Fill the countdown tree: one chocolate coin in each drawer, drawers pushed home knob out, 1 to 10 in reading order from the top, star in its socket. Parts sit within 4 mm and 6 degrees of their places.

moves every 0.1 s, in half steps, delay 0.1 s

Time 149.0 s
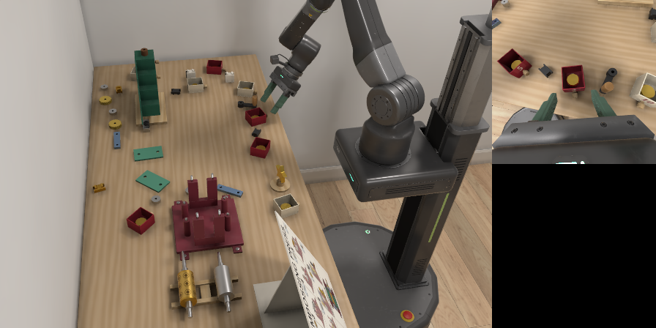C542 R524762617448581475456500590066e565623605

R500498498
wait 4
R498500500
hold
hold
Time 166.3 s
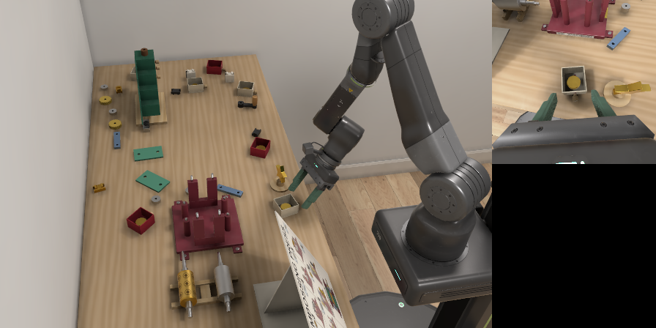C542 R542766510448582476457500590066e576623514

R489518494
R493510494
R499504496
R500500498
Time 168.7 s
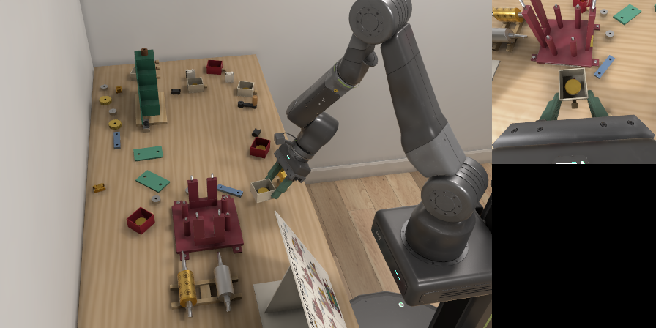C542 R522757511445581479463500593049e573619502

hold
hold
hold
hold
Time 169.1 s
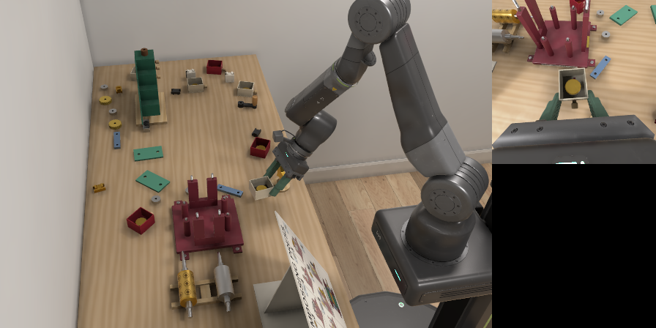C542 R521757513445581479464500593049e573620503

hold
B500498500
B502491500
B504481500
B505471500
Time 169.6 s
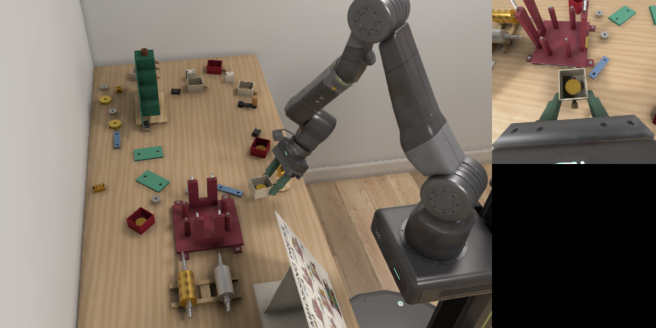C542 R521757515445581479464500593049e572620505

B507463500
B509455501
B510448501
B511442500
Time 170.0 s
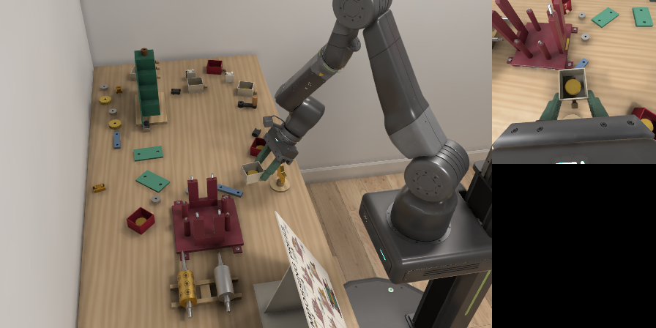C542 R514757531445581479464500593049e566620519

R502500500 B512437500
B512434501
B513433501
B513433500
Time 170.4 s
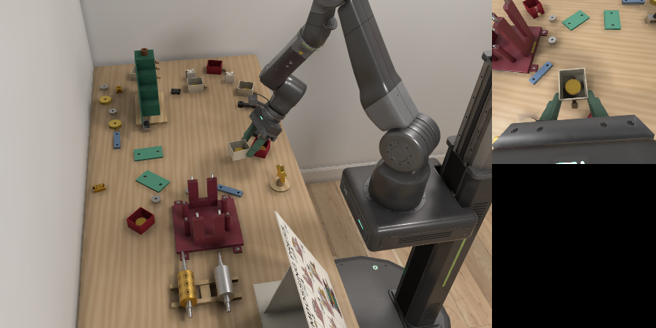C542 R504757558445581478464500593049e556620545

B513434500
B512437501
B511441501
B510446500
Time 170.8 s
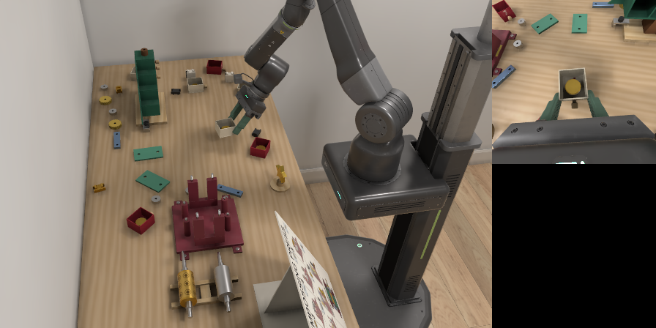C542 R493757584445581478463500593049e545620572

B509453500
B507461500
B505470500
B504479500
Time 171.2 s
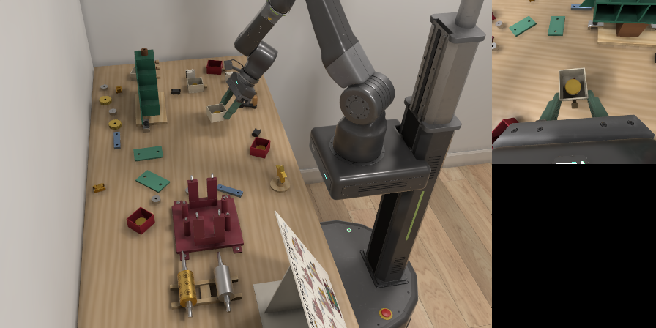C542 R486757602445581478463500593049e538620591

B502489500
hold
hold
R502498498500502500500
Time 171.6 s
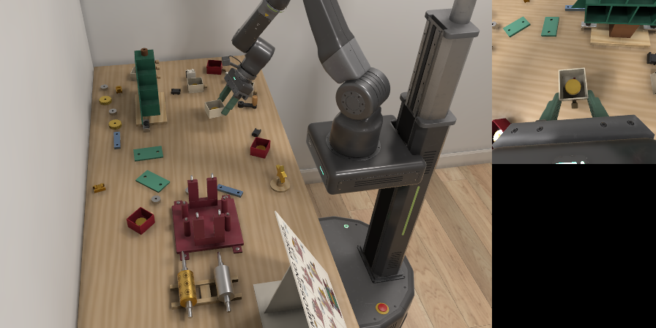C542 R484757606445581478463500593049e536620597

hold
hold
hold
hold
R492494500
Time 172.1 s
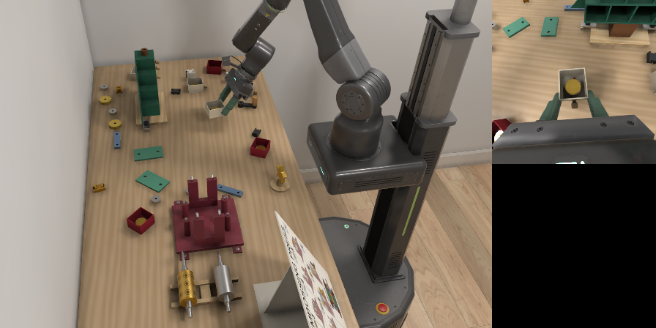C542 R484757606445581479464500593049e536620597

R478490505500502500500
R456482513500506502500
R433472518500510502500
R415464524500510502500
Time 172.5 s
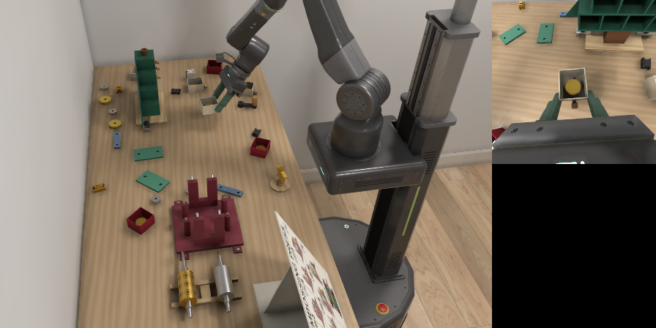C542 R477754609444580480467500594049e535620595

R404460526501512504500
R404462526501510506500
R411468521499508506500
R428480513499502506500
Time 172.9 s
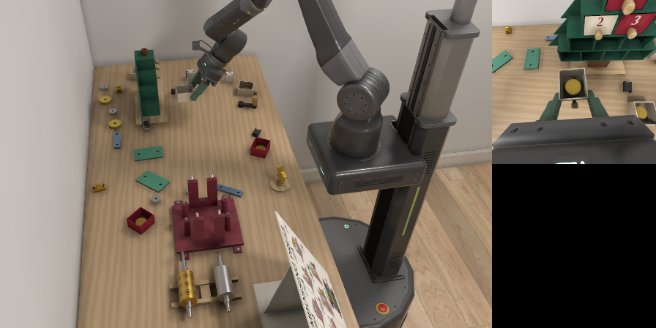C542 R457747614441579484474500597049e531620591

R448488505498498508500
R469494501498498508500
R486498499
R495498497
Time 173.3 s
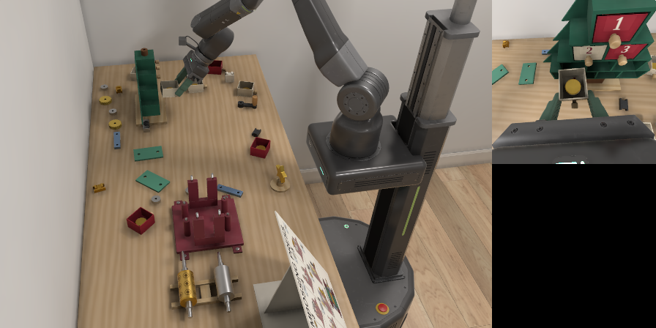C542 R446745616437576483474500597049e526623591

R500498498500498502500
hold
hold
hold
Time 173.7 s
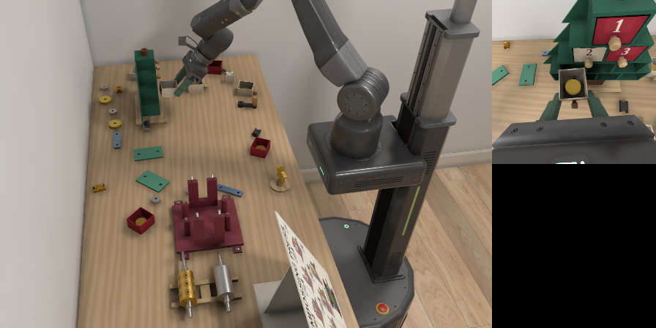C542 R446745616437575482473500596049e526624592

hold
R503498497
R505498497
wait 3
R498498498
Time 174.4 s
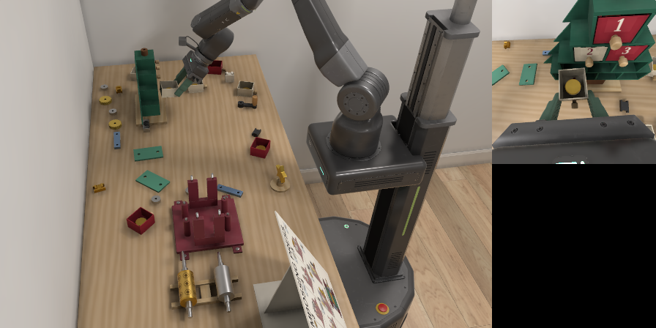C542 R446745615437575482473500596049e526624592

R494498499
R492500498
R492500498
R494500501502500500500
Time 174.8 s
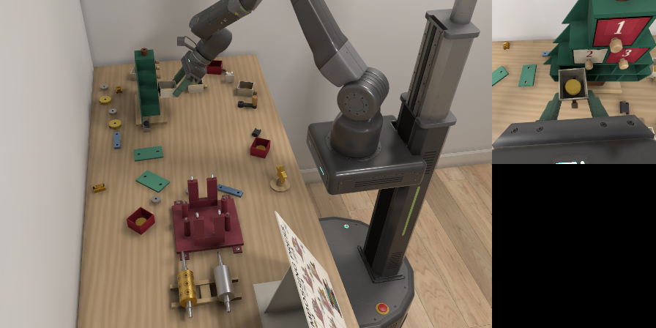C542 R445745615437575482473500596049e525624591

R494500501
R492498498501502496500
R491496496501506494500
R485494493504508493500
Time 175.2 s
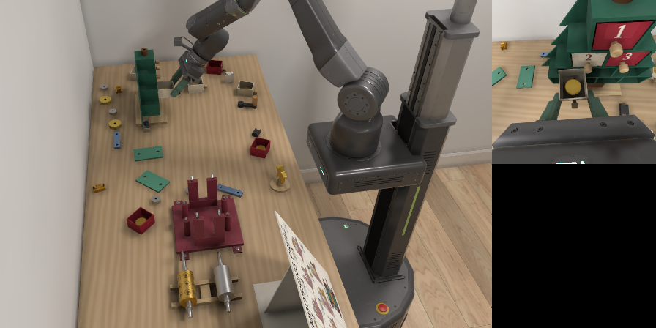C542 R442745615438577483474500597049e524625591

R480492489504508491500
R476492489502508490500
R478494489502508492500
R485496493501506494500
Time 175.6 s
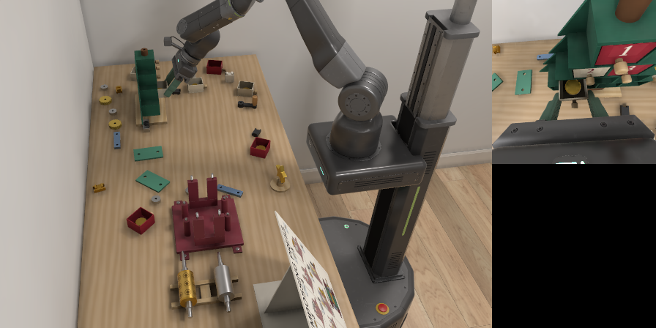C542 R438744614443581488480500598049e522625586

R489496495
hold
hold
hold
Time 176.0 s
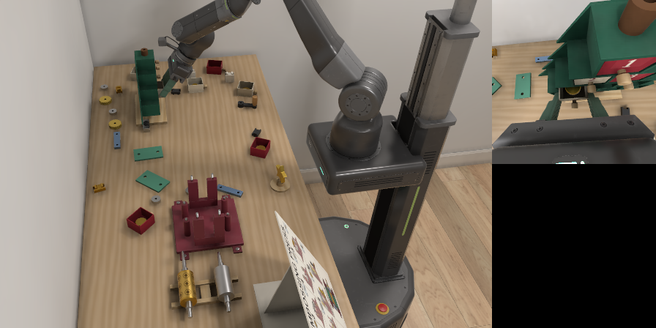C542 R435744613444582490482500598049e520626584

R502498498500500500511
hold
hold
hold
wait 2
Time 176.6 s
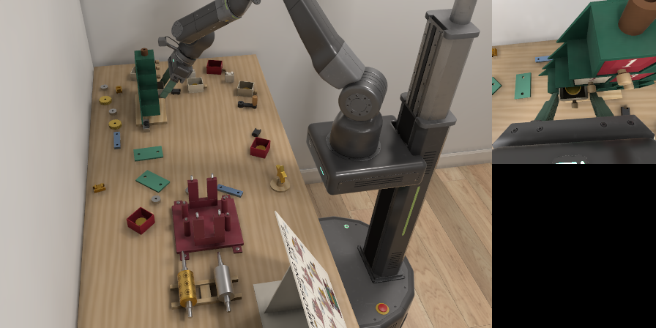C542 R435744613444582490482500598060e520626584

R512500501
R530504503
R538504506500500502500
R529504508
R513504513
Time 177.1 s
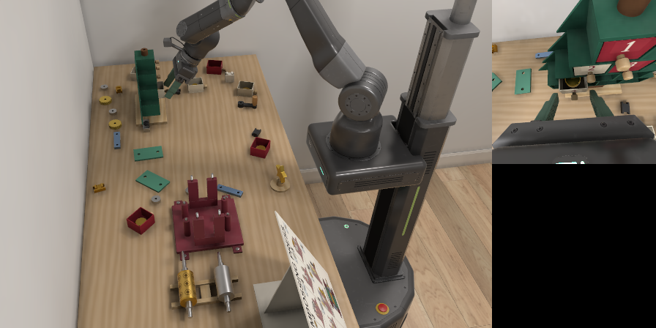C542 R440745614444582489482500598060e522624585

R502504521
R493502521
R485500513
R477498501
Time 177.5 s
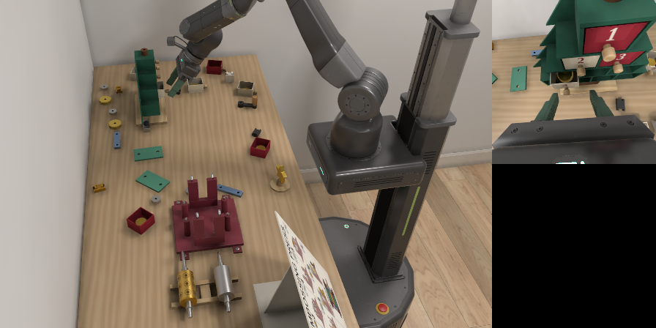C542 R441746618444582489482500598060e522626588

R470496495
R473498494
R479498495
R487498495
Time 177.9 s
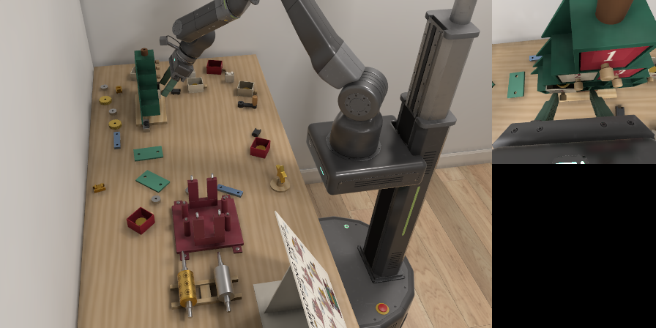C542 R435746618444582489482500598060e519628588

hold
hold
hold
R508496500
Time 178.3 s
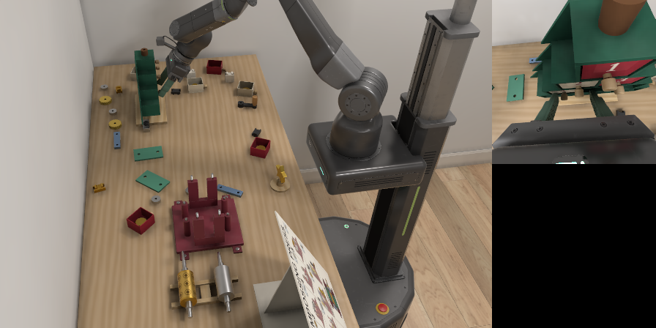C542 R433746617444582489482500598060e518629587

R520496500
R543494499500496500500
R564496496500490500506
R586500482500480500500
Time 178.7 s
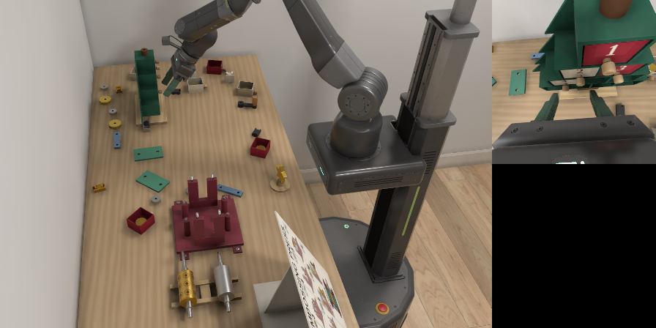C542 R439746617444582488479500598060e520627588

R602508465500470500500
R610512455500464500500
R614516449500458500500
R614518447500456500500
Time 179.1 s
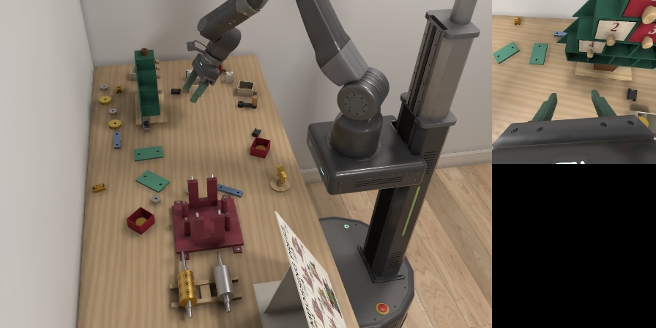C542 R461748610448582476458500591066e529621590

R616516446500456500500
R616516446498456498500
R616516446498456498500
R616518446500456498500
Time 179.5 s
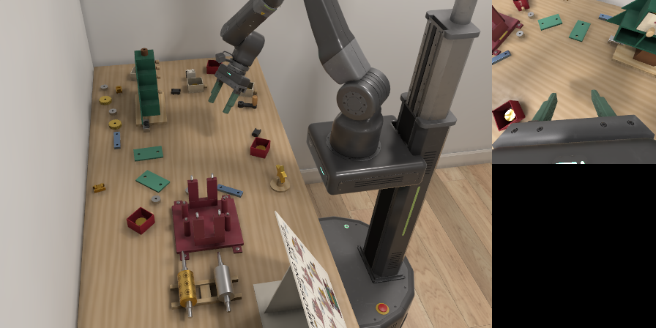C542 R485752599458582461431500573066e535618592

R614518445500458500500
R612518447500458500500
R607520450500458498500
R590524456500466498500
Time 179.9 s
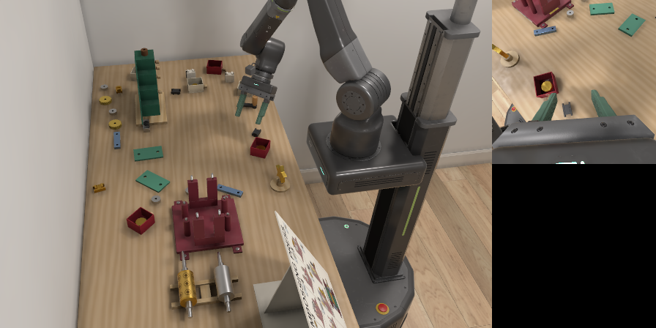C542 R510756588472582450412499548066e538617594

R565528465498476498500
R536524477498486498500
R515516487500494500500
hold
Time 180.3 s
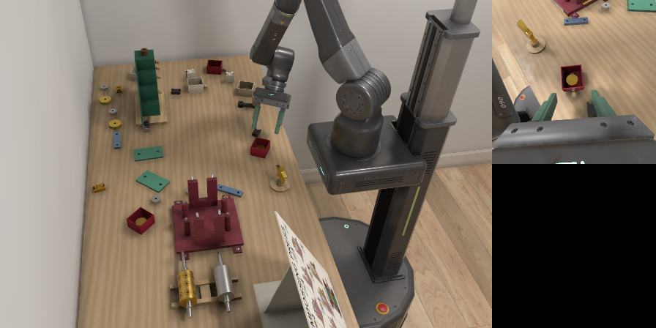C542 R521761582480582446406500534066e536620597

hold
R500500498
hold
hold
hold
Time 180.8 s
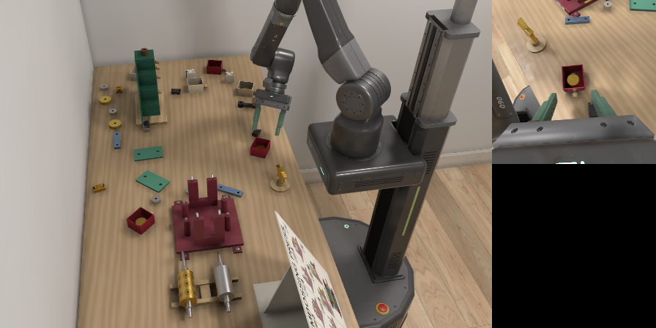C542 R521762581480582446406500534066e535621598

R500500500
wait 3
R499502494
R498508489500498500500
R495518485
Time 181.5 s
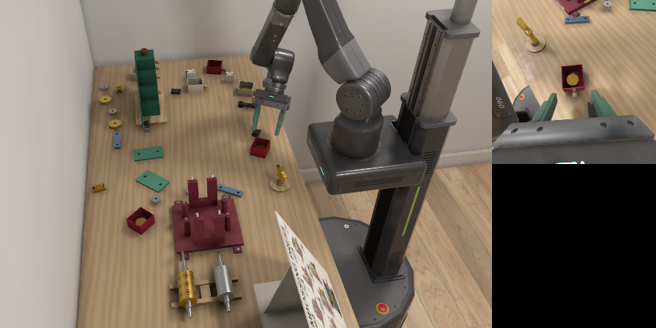C542 R521762581480582446406500534066e535621598

R494526480
R495528478
R494526480
R497518487
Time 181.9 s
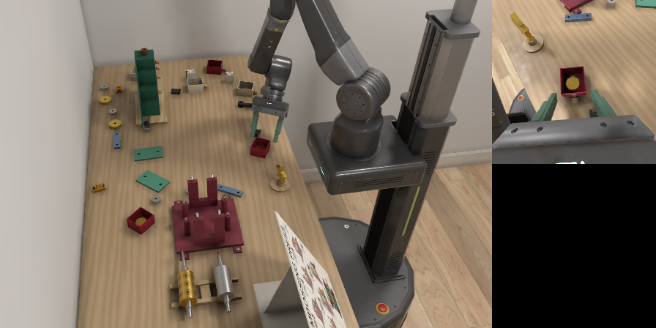C542 R520767578481582445405500533066e529625599

R498510491
R501504496
hold
hold
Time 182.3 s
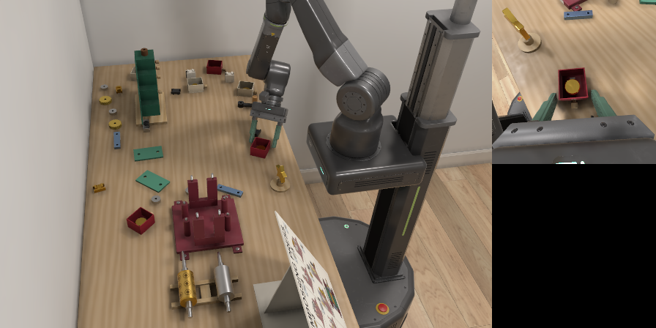C542 R519770576481582446405500533066e526628600

R500500498502498500480
hold
R500498498500500500500
hold
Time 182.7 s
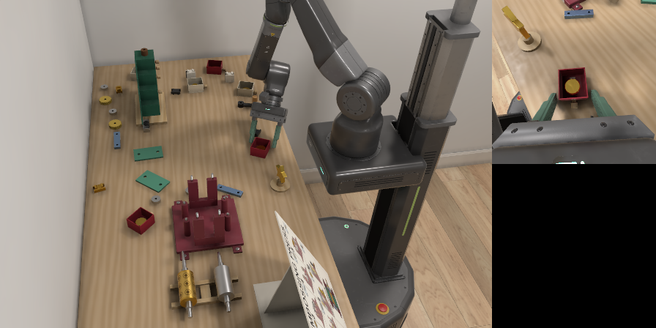C542 R519770576481582446405500532066e525628599

hold
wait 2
R502500498500500500496
hold
hold
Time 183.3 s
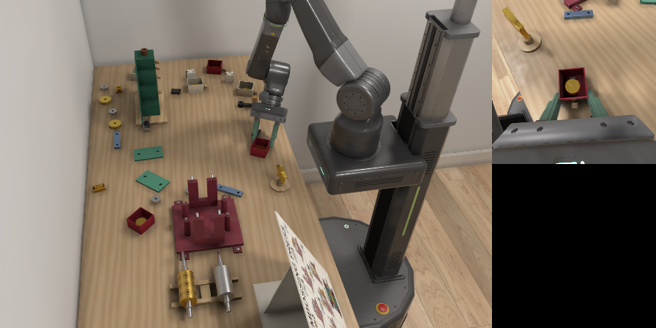C542 R519770576481582446405500532049e526628600

hold
R500494498
R500486498
R496480501500502500500
R490476508500504500500
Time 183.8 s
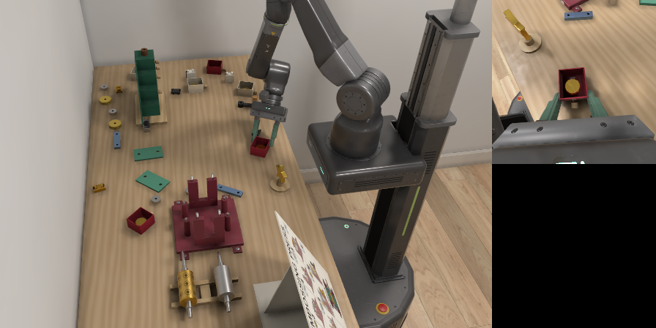C542 R519769576481582446405500532049e527627599

R482474515500508500500
R473476521500512502500
R460478532500518502500
R448478542498524500500
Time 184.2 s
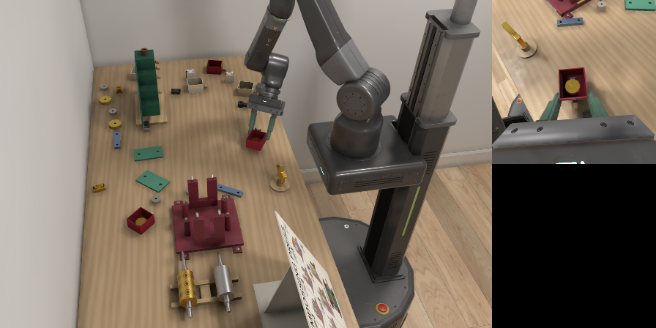C542 R515764579478582447407500538049e531623596

R436478549498528500500
R429478554500530502500
R426476555500530502500
R428478556500530502500
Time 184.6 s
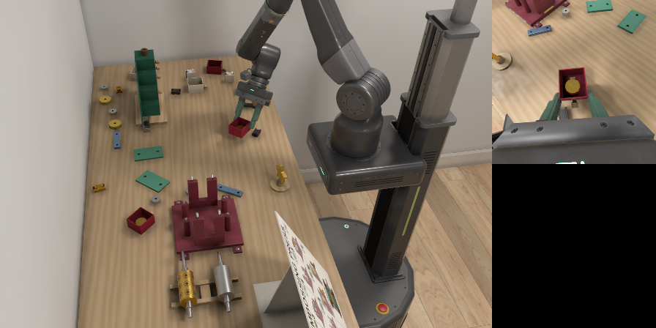C542 R501759590468581451417500555049e534621596

R429478554500532502500
R431478552500532502500
R433478551500528502500
R435480551500528502500
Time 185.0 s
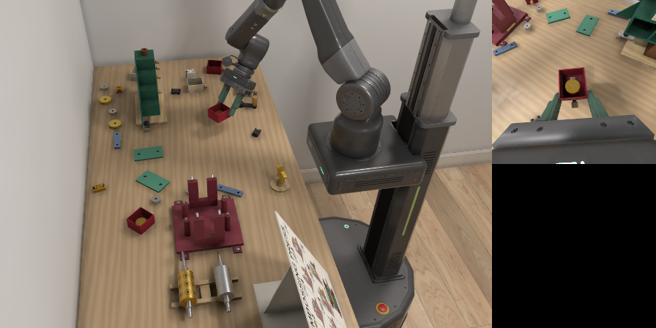C542 R486754602457581459432500573049e534620596

R438482548500528502500
R441482544500526502500
R443482545500524502500
R445482543500524502500
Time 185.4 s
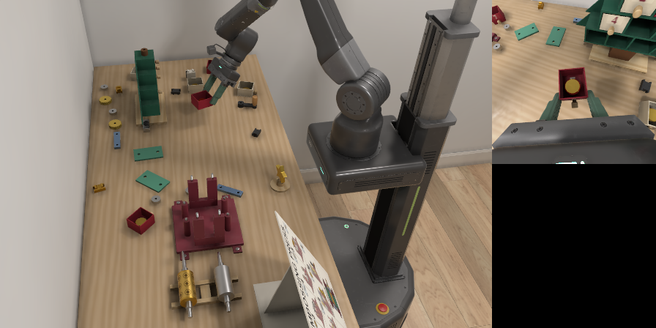C542 R472751613449580468448500585049e533621597

R446482541500524502500
R446484541502524502500
R444484541502522502500
R440484540499520504500
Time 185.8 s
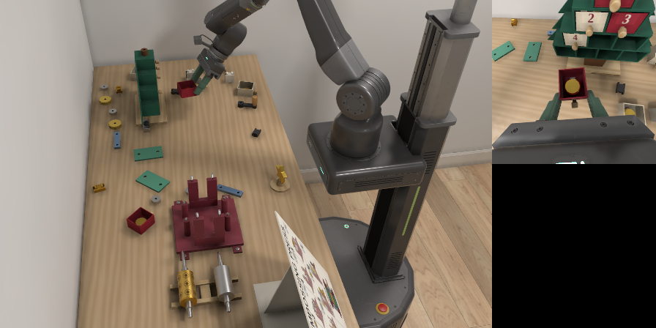C542 R459747622443579478464500593049e530623597

R440488530499514506500
R447492519498508508500
R465494509498502508500
R483498502
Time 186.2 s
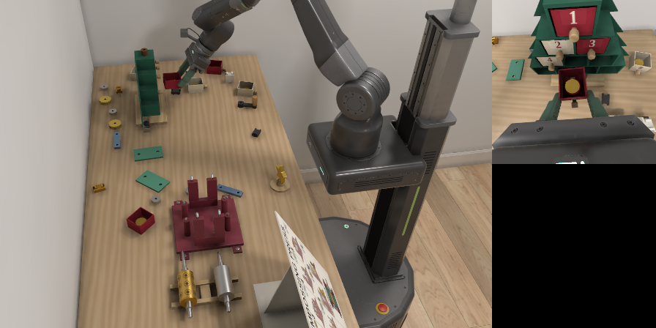C542 R446745629438577483474500597049e526627598

R494498499
hold
hold
hold
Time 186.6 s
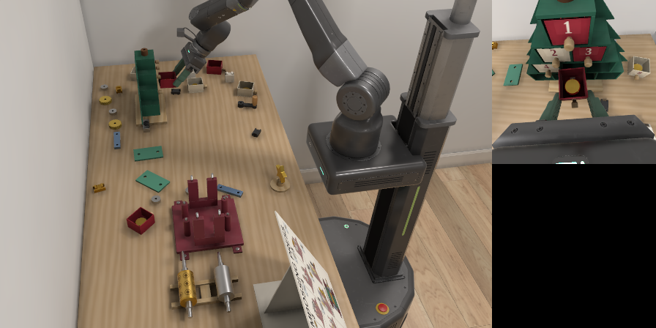C542 R443745629437576483474500597049e525628598

hold
hold
hold
R504496499
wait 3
R498498498
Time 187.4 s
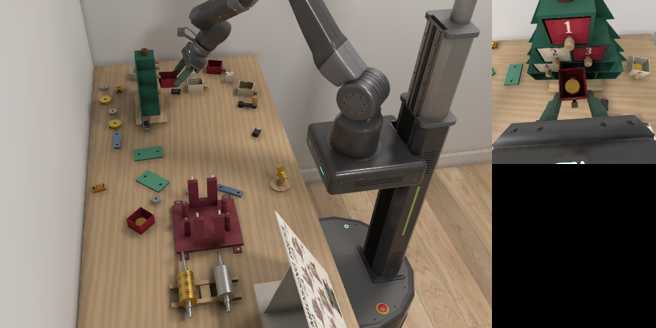C542 R444745629437576483474500597049e525628598

R495498497
R492498498
R494500499
R494500501
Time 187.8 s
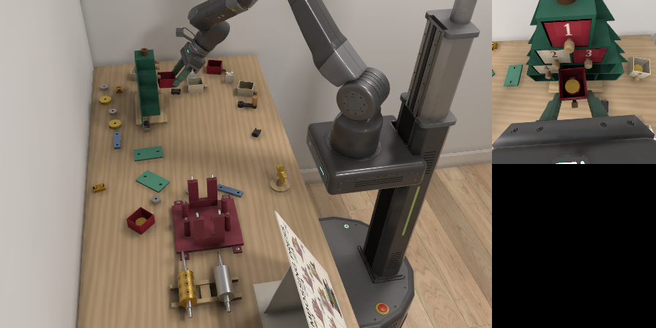C542 R442745629437576483474500597049e524628598

R494500501
R492498498502502498500
R489496494503504497500
R484492490502508492500
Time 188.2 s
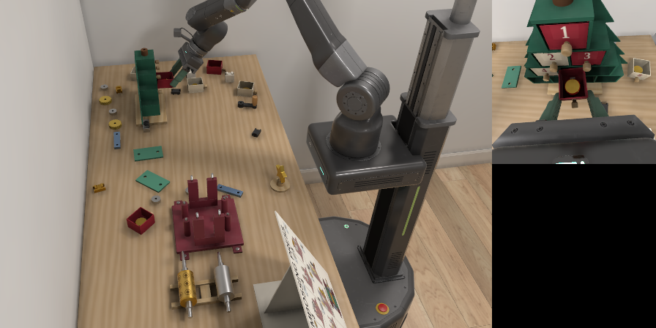C542 R441745630438576483475500597049e523629598

R480492489502510490500
R478494489502508490500
R477494491502508490500
R481496492
